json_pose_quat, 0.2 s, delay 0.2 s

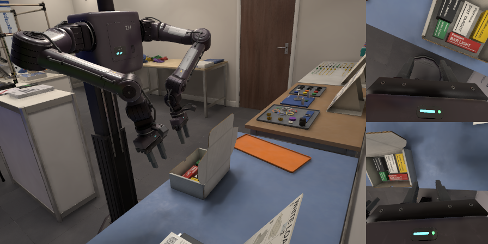R 494 -248 224, 9 20 -97, -4 -98 -21, 40. L 371 87 136, 21 6 -98, 26 -97 0, 60. Base. Camera 1019 -807 675, -55 75 -38, 82 56 -7
{"right": {"position": [0.494, -0.248, 0.224], "rotation": [0.104, -0.993, 0.022, -0.045], "gripper": 0.040}, "left": {"position": [0.371, 0.087, 0.136], "rotation": [0.014, -0.985, -0.132, -0.111], "gripper": 0.060}, "base": [0.000, 0.000, 0.000]}

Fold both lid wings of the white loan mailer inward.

{"right": {"position": [0.497, -0.247, 0.235], "rotation": [0.111, -0.992, -0.013, -0.052]}, "left": {"position": [0.425, 0.114, 0.212], "rotation": [-0.043, -0.989, 0.071, -0.123], "gripper": 0.040}}
